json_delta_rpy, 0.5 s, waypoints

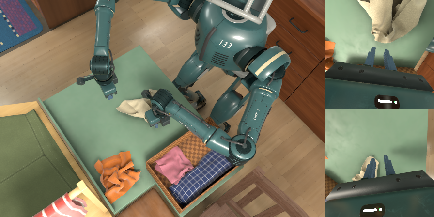R 518 -128 88, -1 0 -100, -18 -98 0, 24. L 420 87 58, -1 0 -100, -99 14 1, 25. Base. Camera 734 437 1212, -28 -31 -91, -79 61 4

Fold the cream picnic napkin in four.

{"right": {"position": {"x": 0.1, "y": 0.9, "z": 0.1}}, "left": {"position": {"x": 3.5, "y": -2.2, "z": -3.5}, "rotation": {"roll": 0.0, "pitch": 0.0, "yaw": -1.8}}, "base": {"forward": 0.3, "left": 0.3, "turn_left": 0.0}}
